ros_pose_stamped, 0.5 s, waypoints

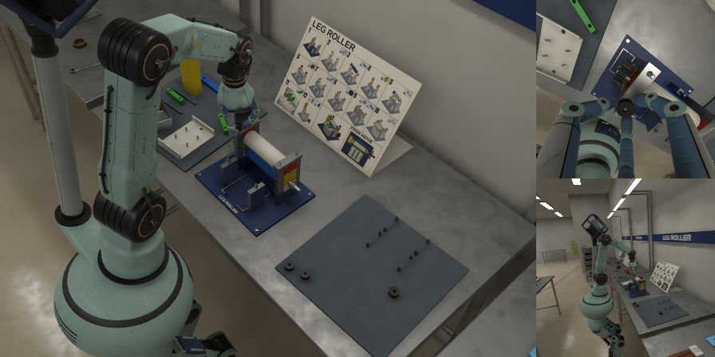R 351 109 1041, 0 0 -100, 9 -100 0, 29, tips 0 -23 146, 22 10 147, -17 12 146. Base. Camera -294 -781 2076, 43 50 -75, 76 -65 0
pose: {position: {x: 0.3511, y: 0.1091, z: 1.0405}, orientation: {x: 0.999, y: 0.047, z: 0.002, w: 0.001}}
gripper: {position: 0.0292}
thumb: {thumb_x: 0.0000, thumb_y: -0.0230, thumb_z: 0.1460}
index: {index_x: 0.0220, index_y: 0.0098, index_z: 0.1469}
middle: {middle_x: -0.0170, middle_y: 0.0118, middle_z: 0.1460}
base: {forward: 0.0000, left: 0.0000, turn_left: 0.000}

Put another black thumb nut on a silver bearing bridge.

pose: {position: {x: 0.3519, y: 0.0829, z: 1.0733}, orientation: {x: 0.999, y: 0.048, z: 0.002, w: 0.001}}
gripper: {position: 0.0373}
thumb: {thumb_x: 0.0000, thumb_y: -0.0270, thumb_z: 0.1470}
index: {index_x: 0.0238, index_y: 0.0132, index_z: 0.1464}
middle: {middle_x: -0.0227, middle_y: 0.0132, middle_z: 0.1469}
base: {forward: 0.0002, left: -0.0003, turn_left: 0.000}
